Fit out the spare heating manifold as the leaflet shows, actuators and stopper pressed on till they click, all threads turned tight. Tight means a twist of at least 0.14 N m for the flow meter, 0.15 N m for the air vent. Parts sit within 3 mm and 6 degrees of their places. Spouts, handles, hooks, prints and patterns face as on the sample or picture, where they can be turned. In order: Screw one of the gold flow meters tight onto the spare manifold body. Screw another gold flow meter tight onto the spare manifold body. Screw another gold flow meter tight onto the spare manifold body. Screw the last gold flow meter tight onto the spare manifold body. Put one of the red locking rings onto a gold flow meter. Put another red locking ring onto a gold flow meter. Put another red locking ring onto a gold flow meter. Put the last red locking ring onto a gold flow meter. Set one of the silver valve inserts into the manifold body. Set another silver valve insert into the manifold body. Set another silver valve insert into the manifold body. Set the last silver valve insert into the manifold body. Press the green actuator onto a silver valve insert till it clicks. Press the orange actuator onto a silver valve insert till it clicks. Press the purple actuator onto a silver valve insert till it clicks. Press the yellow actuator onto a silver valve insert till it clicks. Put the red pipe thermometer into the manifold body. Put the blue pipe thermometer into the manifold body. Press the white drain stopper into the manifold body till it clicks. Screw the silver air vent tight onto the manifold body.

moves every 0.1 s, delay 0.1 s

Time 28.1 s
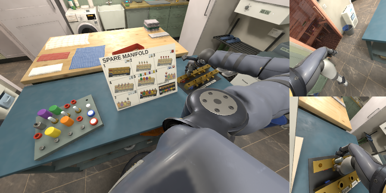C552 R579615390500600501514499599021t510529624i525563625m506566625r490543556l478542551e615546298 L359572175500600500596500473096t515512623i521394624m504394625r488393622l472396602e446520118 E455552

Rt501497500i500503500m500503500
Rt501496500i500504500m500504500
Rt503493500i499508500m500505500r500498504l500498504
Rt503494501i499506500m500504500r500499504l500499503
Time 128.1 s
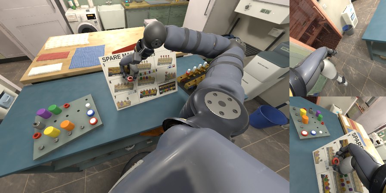C552 R485580341500600500407500537020t515528624i524564626m506563625r490543556l478542551e586550340 L359571175500600500596500473096t515512623i521394624m504394625r488393622l472396602e446520118 E455552

R552499519500502499500
R552500520500503499500e536503455
R551501520500503500500e529505456
R551501520500502500500t501510497i499493498e523505459
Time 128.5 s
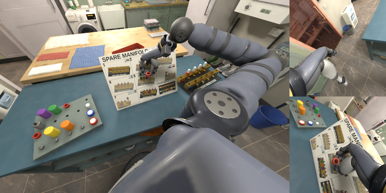C552 R505579349500600500408500540020t515528624i523564625m506563625r490543556l478542551e605550320 L359571175500600500596500473096t515512623i521394624m504394625r488393622l472396602e446520118 E455552

R551500519500503499500e518505463
R551499519500503499500e514505468
R551498518500503500500t501511497m500496498e511504470
R552498518500504500500t501513497i499492498m500495498e507505476
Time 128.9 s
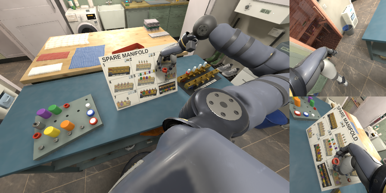C552 R527580357500600500410500544020t515529624i524564625m506563625r490543556l478542551e614552303 L359571175500600500596500473096t515512623i521394624m504394625r488393622l472396602e446520118 E455552

R552498519500504499500
R549501522500504499500t502511497i499493498m500496499
R547506526500504499500t502508498i499494498m500498499r500501500
R545511529500504499500
